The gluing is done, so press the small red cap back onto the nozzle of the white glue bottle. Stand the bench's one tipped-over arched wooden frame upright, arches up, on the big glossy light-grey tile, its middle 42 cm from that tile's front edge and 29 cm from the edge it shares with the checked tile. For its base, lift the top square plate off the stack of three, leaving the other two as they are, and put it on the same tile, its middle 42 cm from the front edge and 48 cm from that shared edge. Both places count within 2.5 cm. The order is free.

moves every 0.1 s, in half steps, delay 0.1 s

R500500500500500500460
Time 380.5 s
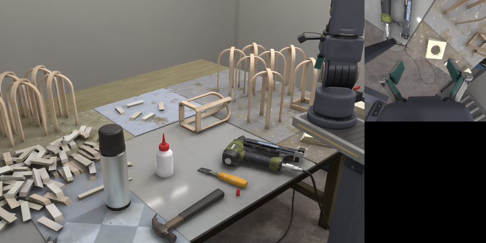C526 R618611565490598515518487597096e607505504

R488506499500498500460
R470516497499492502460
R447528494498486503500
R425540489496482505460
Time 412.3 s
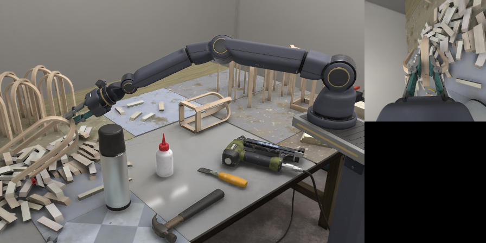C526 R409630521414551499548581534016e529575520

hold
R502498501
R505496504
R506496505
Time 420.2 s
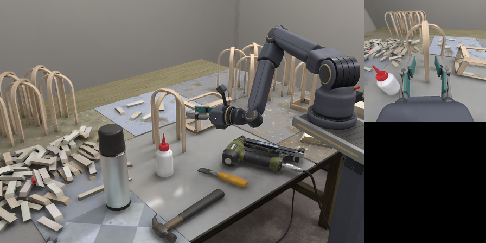C526 R509642556418514556556500583045e582580570

R498500499
hold
R493500505
R483502512
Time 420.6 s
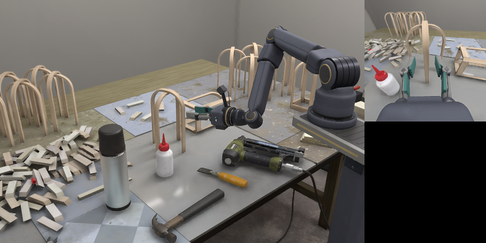C526 R509642556418514556556500583045e582580570

R474504520500498500500
R467506525
R469504524500500500460
R478504516500500500460
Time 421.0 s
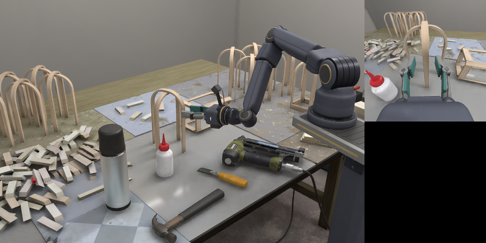C526 R502643561418513555556500583045e580580569

R485502509500500500460
hold
hold
R502500501500500500460
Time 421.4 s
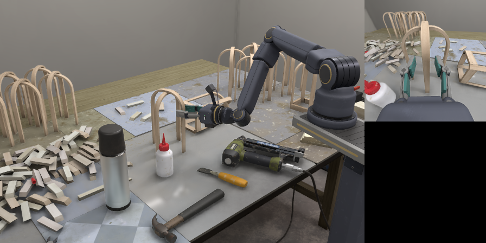C526 R500643563418514555556500583039e580580569

R502500501500500500464
hold
hold
hold
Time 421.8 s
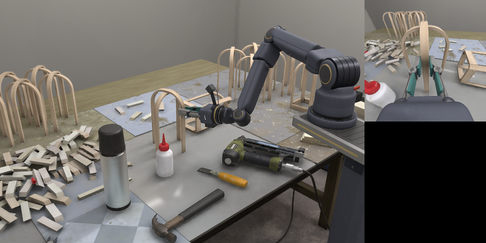C526 R500643563418514555556500583017e580580569

hold
R496480502e497474498
R488456506500498500500
R466436504498496499500
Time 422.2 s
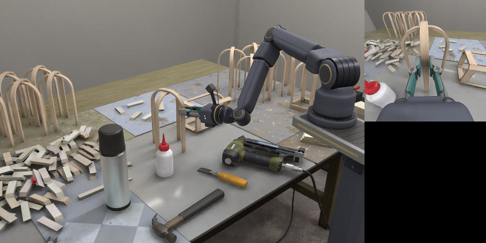C526 R499640563418514555555500583016e580575568

R445430502497496498500
R424440496497494495500
R408456491498490493500
R401464486496488492500e453464469
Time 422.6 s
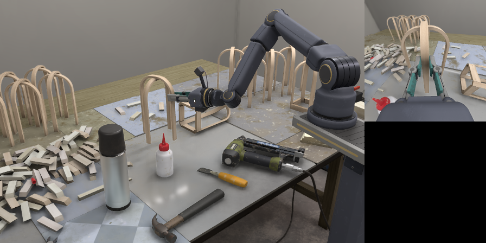C526 R485627563416518551552500585016e575563564

R400466482495488491500
R400470478494490488500
R403474472494488488500
R404478463493488487500
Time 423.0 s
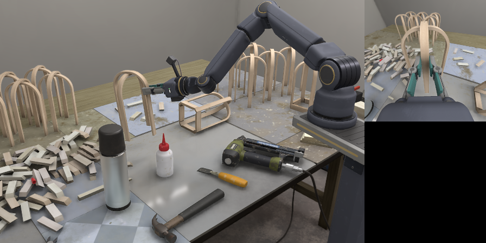C526 R463620559414528543545500589016e564556556

R406482457494488485500
R407486450495488483500
R411490445494488482500
R413494439493486479500
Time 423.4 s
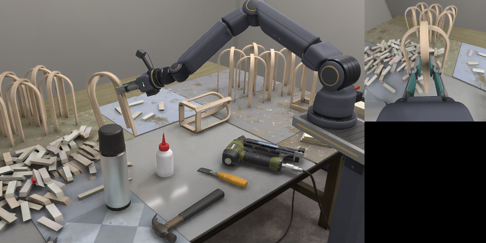C526 R443616549415540533536500593016e551553544

R418498436493486479500
R427496438495488483500
R436496442497488485500e451518433
R442500442498488486500e461542462
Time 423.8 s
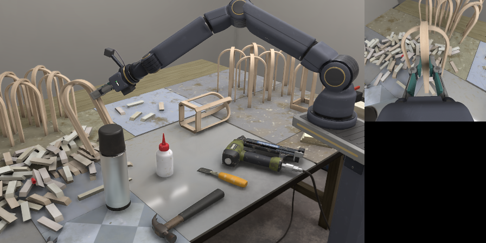C526 R427615536418553524528500596016e540551529

R447504441497488488500
R457506448497490488500
R470506461497492490500
R483504476499494494500
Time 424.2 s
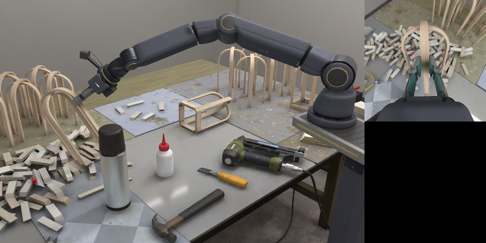C526 R416615524423562516520500598016e532562522

hold
hold
hold
R492502494499496507500
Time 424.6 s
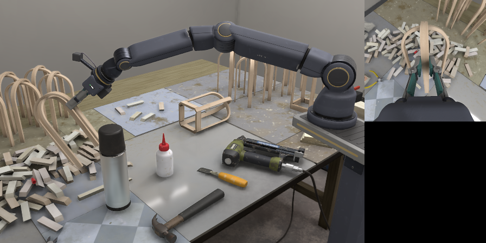C526 R414616521424564513517500598016e530566519

R483506486500492513500
R476510479502488520500
R468512473503484528500
R470514474502484527500
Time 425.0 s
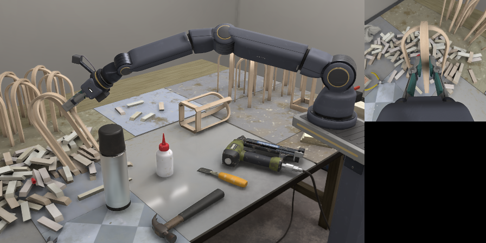C526 R410617518418556509512501599016e530568519

R476514476501486521500
R477514474501486521500
R477520471500484523500
R479524478500486523500
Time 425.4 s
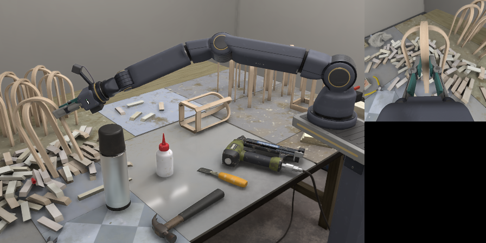C526 R404621511408539498498501600016e528580518

R483526492501490518500
R490530497500494513500
R494530498
R497524500
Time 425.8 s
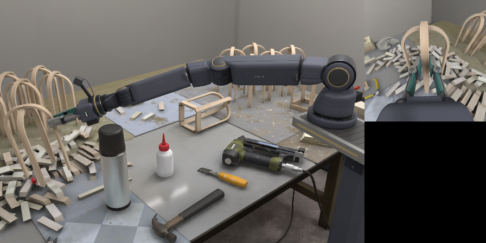C526 R401627508404528491491501600016e528595517

R500512500
hold
hold
hold
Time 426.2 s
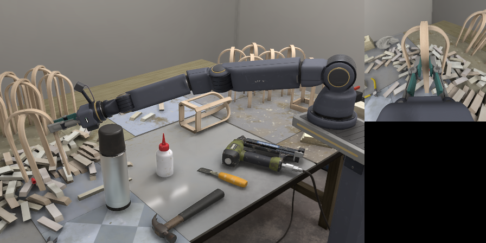C526 R401630508404528492491500600016e528596517

R500504500
R502512501
R502514501
R502512501
hold
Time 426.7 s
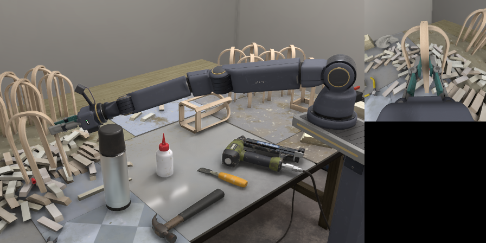C526 R401632509404528492491500600016e528598516

R503502502
R504500501
R504498501
R503498502
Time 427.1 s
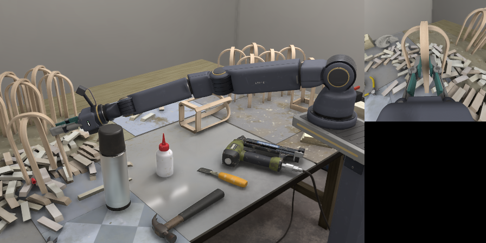C526 R402633509404528492491500600016e529599518

R503498502
R502496501
R502496501
hold
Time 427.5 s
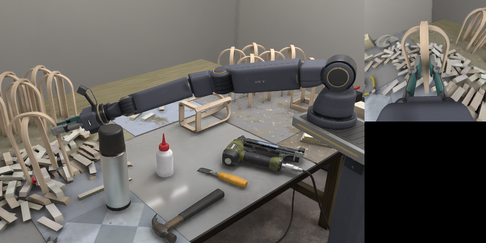C526 R402632509404528492491500600016e529599520

hold
hold
R500498503
R502496504
R503494505
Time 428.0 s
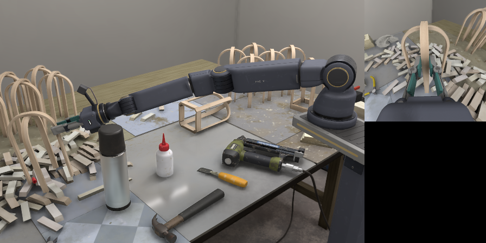C526 R403632510404528492491500600016e530598521

R505494504
R505494504
R505496504
R505498504
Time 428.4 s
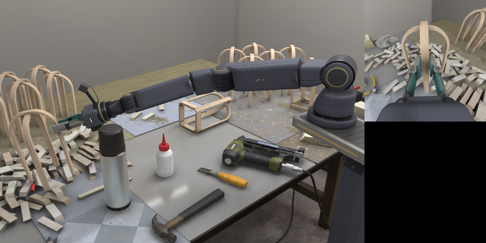C526 R404630511404528492491500600016e531598523

R508498503
R508496503
R506496505
R505498504
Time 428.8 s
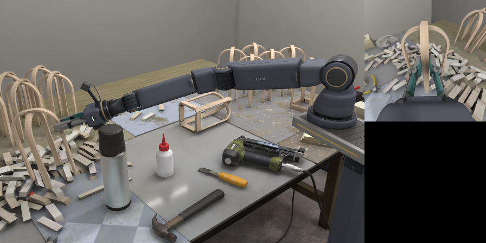C526 R405630511404528492491500600016e532598526

R505498504
hold
hold
hold
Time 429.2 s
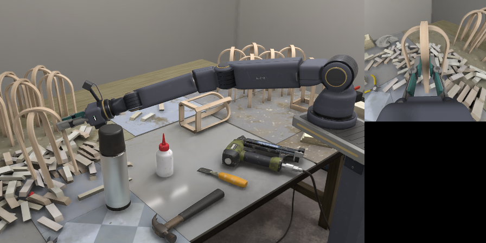C526 R406630512404528492491500600016e533598528

R493492512500500503500
R486484527501502506500
R485488532499502507500
R485498526499502504500
